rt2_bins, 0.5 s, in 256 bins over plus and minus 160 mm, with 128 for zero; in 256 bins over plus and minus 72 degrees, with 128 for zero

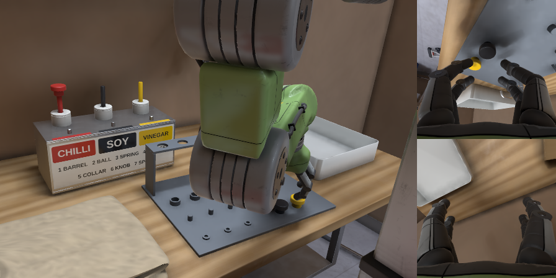R 717 -233 257, 0 0 -100, 39 92 0, 126, tips 18 -74 147, 18 74 147, -18 74 147, -18 -74 147. L 252 -71 73, 24 -36 -90, 84 54 0, 48, tips 18 32 146, 18 -32 147, -18 -32 147, -18 32 146. Base. Camera -247 537 501, 74 -55 -39, -57 -82 6

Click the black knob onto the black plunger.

0 128 128 128 128 128 128 0 128 128 128 128 128 128 128 128 128 128 128 128 129 128 128 128 128 128 157 128 128 128 128 128 128 128 128 128 128 128 128 128 128 128
